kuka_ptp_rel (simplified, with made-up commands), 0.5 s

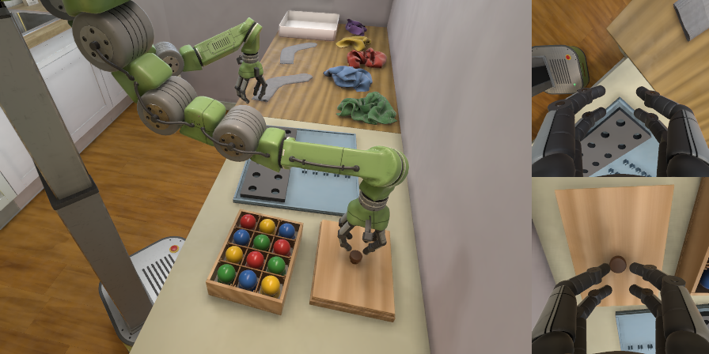R joints 56 32 33 29 141 116 -43, 397 -664 103, -1 1 -100, -62 78 1, 26, tips 18 -21 147, 18 21 147, -18 21 147, -18 -21 147. L joints -13 28 24 54 130 135 -40, 604 74 123, -1 0 -100, 100 -6 -1, 43, tips 18 29 147, 18 -29 146, -18 -29 147, -18 29 146. Torso joints 805. Base. Camera -96 -916 784, 46 58 -67, 79 -62 0

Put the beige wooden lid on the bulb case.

R: PTP_REL {A1 0.45, A2 1.91, A3 -1.98, A4 -1.02, A5 1.13, A6 -1.39, A7 -0.35}
R: GRIP(26.1)
L: PTP_REL {A1 -0.06, A2 0.04, A3 -0.03, A4 -0.03, A5 -0.02, A6 -0.01, A7 0.06}
L: GRIP(42.4)
